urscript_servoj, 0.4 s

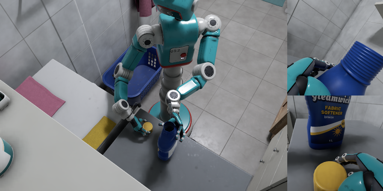R joints 13 37 4 84 81 -63 0, 372 -216 27, 0 71 -71, 100 0 0, 47, tips 10 4 82, 15 60 83, 4 61 82, -6 27 44, -14 26 40. L joints 66 -13 -69 57 -33 -55 172, 493 -139 200, 70 -71 -3, -71 -70 0, 63, tips 10 25 70, 13 -63 84, 3 -78 78, -8 -79 75, -18 -74 64. Torso joints 380. Camera 843 -252 1085, -52 4 -85, 16 98 -6
servoj([0.2354, 0.6390, 0.0749, 1.4743, 1.4059, -1.0939, 0.0071]) # right
rq_move(68) # right
set_thumb([0.010, 0.004, 0.082]) # right
set_index([0.015, 0.060, 0.083]) # right
set_middle([0.004, 0.061, 0.082]) # right
set_ring([-0.006, 0.027, 0.044]) # right
set_little([-0.014, 0.026, 0.040]) # right
servoj([1.1435, -0.2202, -1.2088, 1.0031, -0.5705, -0.9607, 2.9934]) # left
rq_move(0) # left
set_thumb([0.010, 0.025, 0.070]) # left
set_index([0.013, -0.063, 0.084]) # left
set_middle([0.003, -0.078, 0.078]) # left
set_ring([-0.008, -0.079, 0.075]) # left
set_little([-0.018, -0.074, 0.064]) # left
set_torso([0.380])

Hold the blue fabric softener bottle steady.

rq_move(142) # right
set_thumb([0.012, 0.036, 0.073]) # right
set_index([0.015, 0.045, 0.082]) # right
set_middle([0.003, 0.045, 0.080]) # right
set_ring([-0.006, 0.027, 0.042]) # right
set_little([-0.014, 0.026, 0.038]) # right
set_index([0.013, -0.063, 0.082]) # left
set_middle([0.003, -0.071, 0.082]) # left
set_ring([-0.008, -0.071, 0.080]) # left
set_little([-0.019, -0.067, 0.069]) # left
